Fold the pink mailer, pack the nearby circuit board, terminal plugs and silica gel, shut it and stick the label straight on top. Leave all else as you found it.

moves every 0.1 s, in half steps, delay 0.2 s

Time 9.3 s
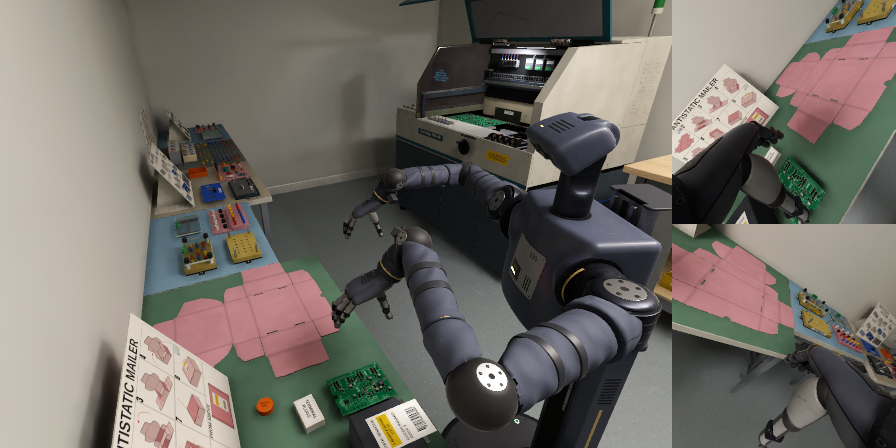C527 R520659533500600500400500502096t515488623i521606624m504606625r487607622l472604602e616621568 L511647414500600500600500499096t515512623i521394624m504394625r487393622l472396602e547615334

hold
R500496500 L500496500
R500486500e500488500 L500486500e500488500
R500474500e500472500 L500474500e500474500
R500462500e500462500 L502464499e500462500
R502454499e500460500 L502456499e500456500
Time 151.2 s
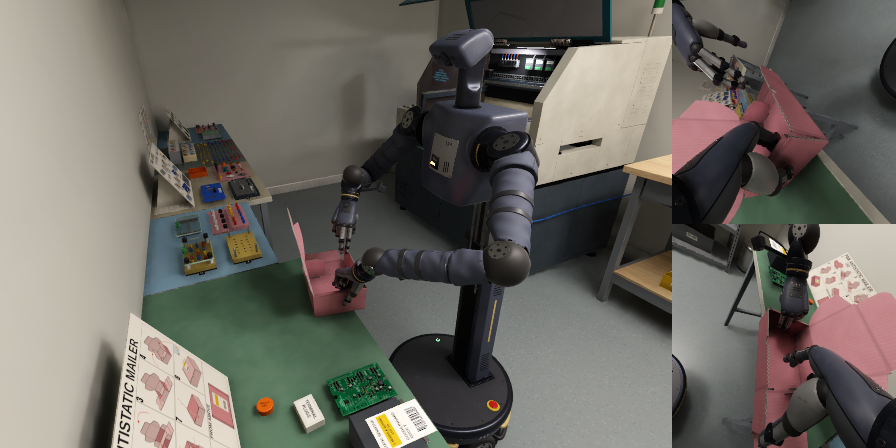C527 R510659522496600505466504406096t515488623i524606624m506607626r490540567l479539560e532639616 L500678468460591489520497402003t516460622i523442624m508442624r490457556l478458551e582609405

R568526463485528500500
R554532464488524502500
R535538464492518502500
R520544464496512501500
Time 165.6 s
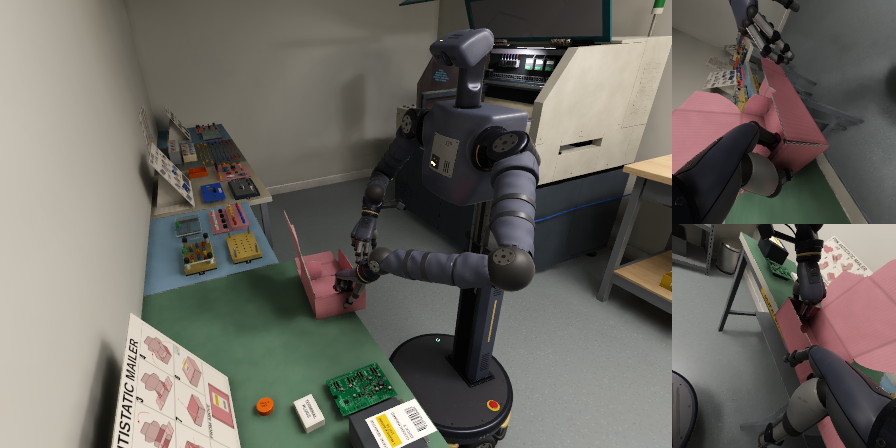C527 R522677527500600499455500411096t515488623i524606624m506606625r490540567l479539560e545639627 L501680467462591482538498408003t513462623i523444623m509443623r490457556l478458551e585613406

hold
hold
R499502496
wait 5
Rt503521502i499510495m498500500
Rt505534503i500509496
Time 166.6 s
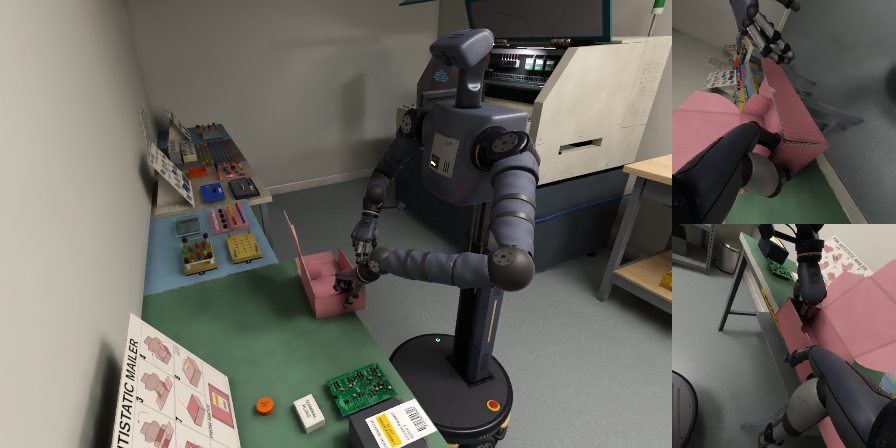C527 R523677527500600499455500411096t515488623i524606624m506606625r490540567l479539560e546639627 L501680467462591482538497408003t513462623i523444623m509443623r490457556l478458551e585613406

Rt505541501i500508496m498500500
Ri501508496
Ri500508496
Ri500508496
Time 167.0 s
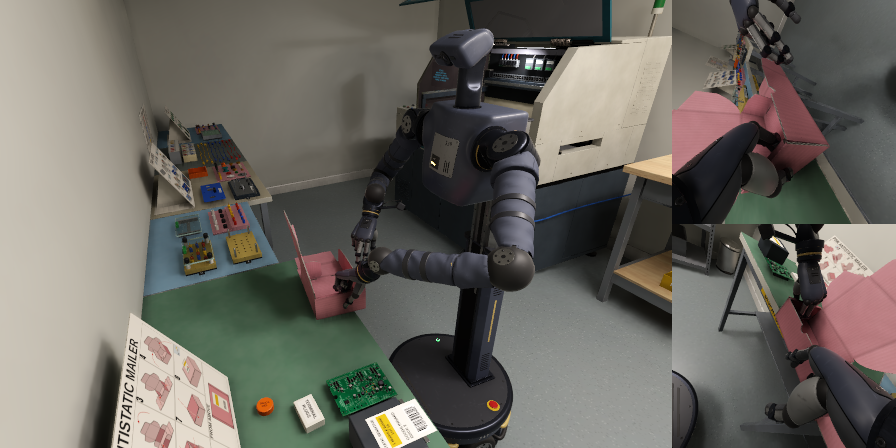C527 R523677527500600499455500411067t520528625i523612621m504606625r490540567l479539560e546639627 L501680467462591482538497408003t513462623i523444623m509443623r490457556l478458551e585613406

Rt500502500i500507496
Ri501508495
Ri501507495
Ri501507495
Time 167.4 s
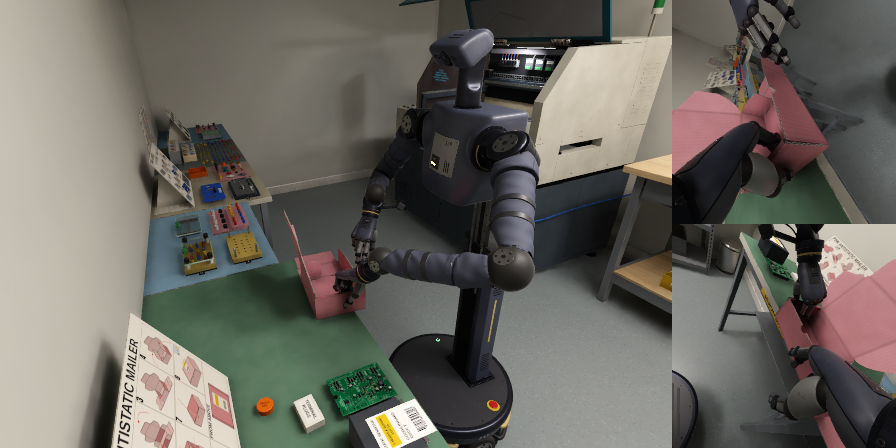C527 R523677527500600499455500411067t521533625i523622616m504606625r490540567l479539560e546639627 L501680467462591482538497408003t513462623i523444623m509443623r490457556l478458551e585613406

Ri501507495
hold
R494500502502500499500i500506495
R488500516507500496500
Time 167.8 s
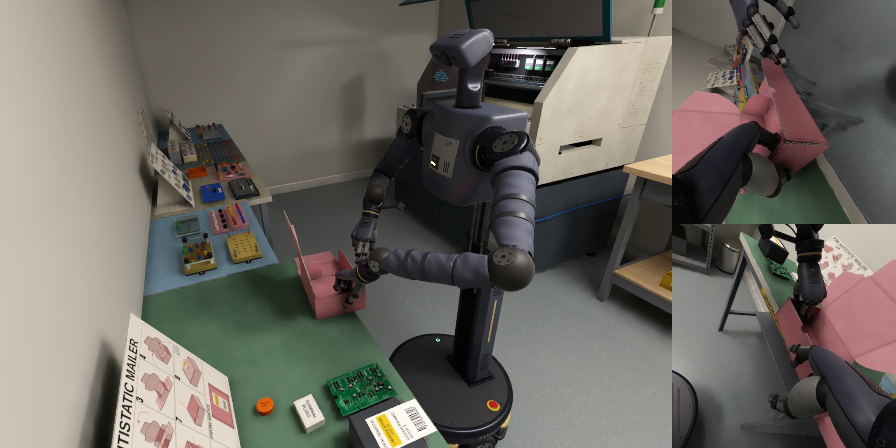C527 R523677527500600499455500411070t521533625i525630611m504606625r490540567l479539560e546639627 L501680467462591482538497408003t513462623i523444623m509443623r490457556l478458551e585613406

R480500536512502492500i500502498
R468500558520502489500i500503497
R463500575525502488500
R457502577530502490500
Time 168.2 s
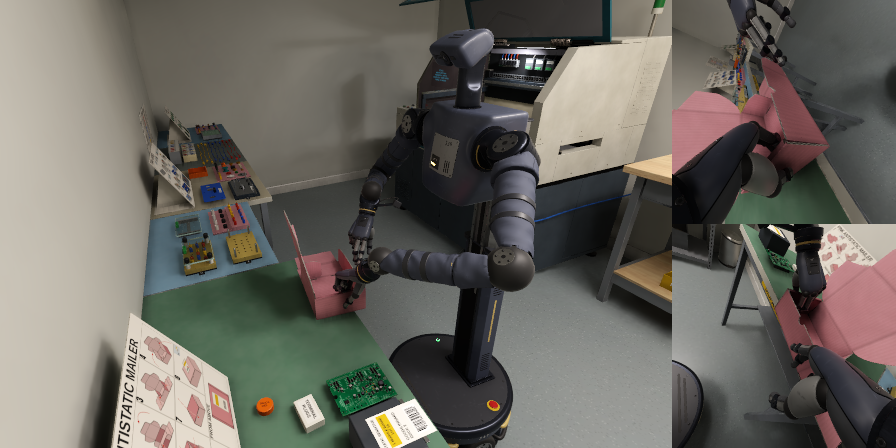C527 R519676535505600509454510412070t521533625i524630611m504606625r490540567l479539560e542635631 L501680467462591482538497408003t513462623i523444623m509443623r490457556l478458551e585613406

R457504568534500495500i501504497
R453502549527496498500
R450502529518494498500i501503498
R444502508511492501500
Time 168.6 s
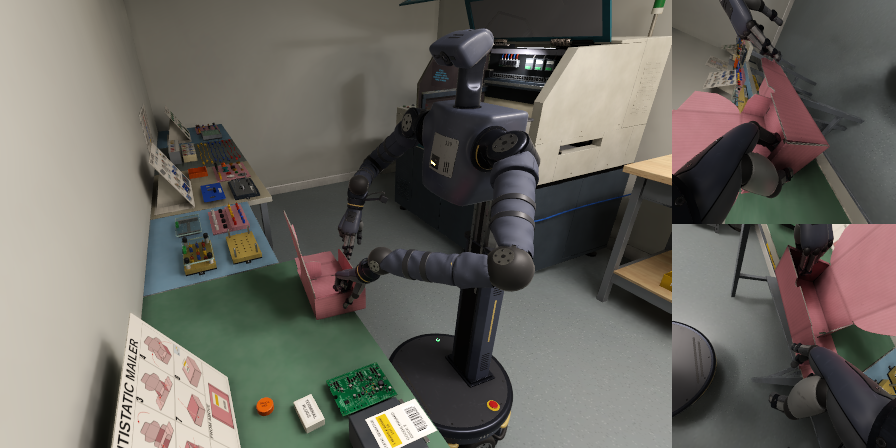C527 R511676551509595530455530416071t521533625i525633609m504606625r490540567l479539560e536628634 L500680467462591482538497408003t513462623i523444623m509443623r490457556l478458551e585613406

R442502489504488501500i500499500
R442502477500484500500
R442502464500482500500i499500500
R446500450500480500500i498502498
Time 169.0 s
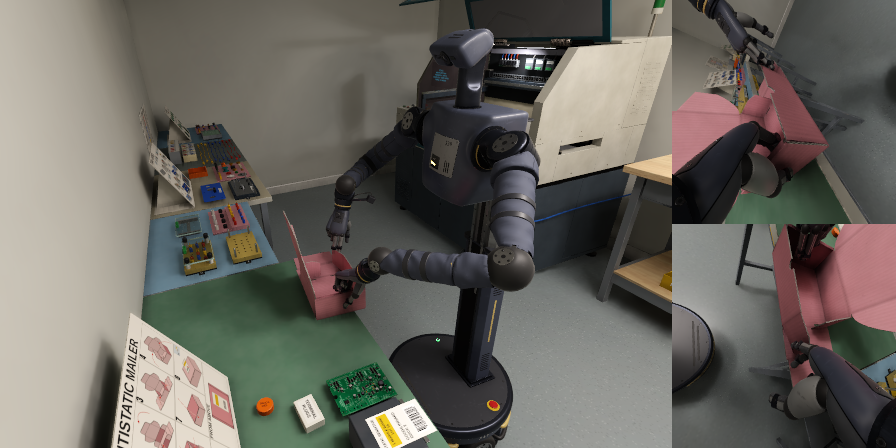C527 R499676551506594535463534414071t521533625i525631609m504606625r490540567l479539560e530627630 L500680467462591482538497408003t513462623i523444623m509444623r490457556l478458551e585613406

R457498438500476500500i498502499
R475498430500472500500
R493498427500470500500
R517500434498470501500i501503497
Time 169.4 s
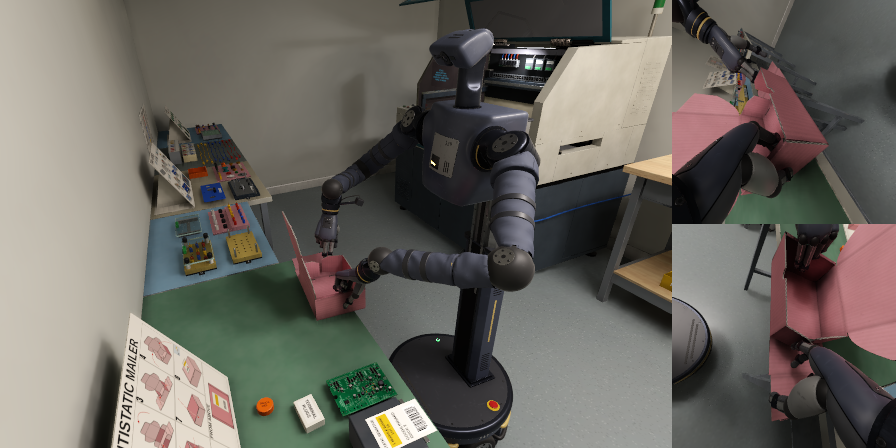C527 R490676539500594535479535409071t521533625i523632609m504606625r490540567l479539560e521630617 L500680467462591482538497408003t513462623i523444623m508444623r490457556l478458551e585613406

R533502445498474501500i503504496
R536502463500482500500i505506494
R529502480500492500500i506506494
R517504493i505506494
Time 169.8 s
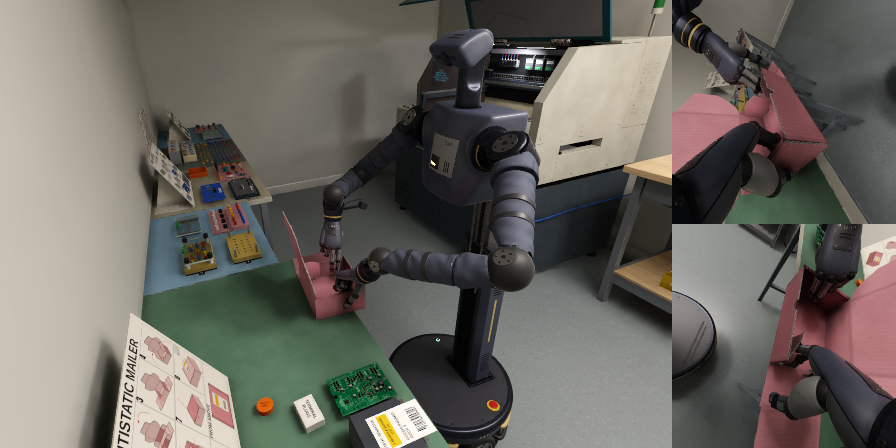C527 R496676527493594534497534406071t521533625i525632609m504606625r490540567l479539560e519633608 L500680467462591482538497408003t513462623i523444623m508444623r490457556l478458551e586613406

Ri503506494
Ri500506494
R497502497i497506493
R493502498i495506493
